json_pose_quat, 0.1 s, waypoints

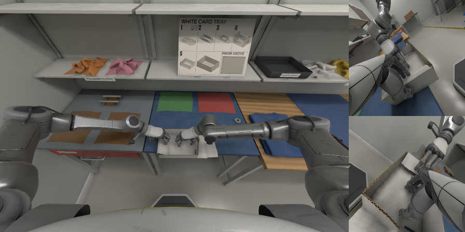R 470 -73 18, 0 0 -100, 0 100 0, 60, tips 13 14 134, 25 92 135, 6 87 134, -11 89 132. L 467 82 49, 1 -16 -99, 0 99 -16, 38, tips 15 -26 134, 25 -78 135, 7 -81 135, -11 -76 132. Base. Head 0 50. Camera 130 1 710, 64 0 -77, 0 -100 0
{"right": {"position": [0.470, -0.073, 0.018], "rotation": [0.000, -0.001, -1.000, 0.000], "gripper": 0.060, "thumb": [0.013, 0.014, 0.134], "index": [0.025, 0.092, 0.135], "middle": [0.006, 0.087, 0.134], "ring": [-0.011, 0.089, 0.132]}, "left": {"position": [0.467, 0.082, 0.049], "rotation": [0.003, 0.000, 0.997, -0.081], "gripper": 0.038, "thumb": [0.015, -0.026, 0.134], "index": [0.025, -0.078, 0.135], "middle": [0.007, -0.081, 0.135], "ring": [-0.011, -0.076, 0.132]}, "base": [0.000, 0.000, 0.000], "head": [0.001, 0.873]}

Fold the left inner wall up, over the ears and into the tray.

{"right": {"position": [0.469, -0.075, 0.008], "rotation": [0.002, -0.002, -1.000, 0.002], "gripper": 0.045, "thumb": [0.013, 0.017, 0.134], "index": [0.025, 0.089, 0.135], "middle": [0.007, 0.087, 0.135]}, "left": {"position": [0.467, 0.082, 0.042], "rotation": [0.003, 0.000, 0.998, -0.060], "gripper": 0.017, "thumb": [0.015, -0.031, 0.132], "index": [0.024, -0.074, 0.135], "middle": [0.007, -0.075, 0.135], "ring": [-0.011, -0.073, 0.132]}, "base": [0.000, 0.000, -0.001], "head": [0.018, 0.870]}
